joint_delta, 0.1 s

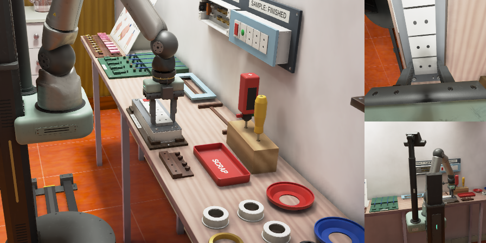R joints 52 16 5 124 -2 40 -135, 311 -293 62, 0 0 -100, 100 0 0, 49. Torso joints 412. Base. Camera -59 -1523 619, 30 86 -40, 95 -32 3

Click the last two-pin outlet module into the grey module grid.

R501502500501500496499488 B500500500
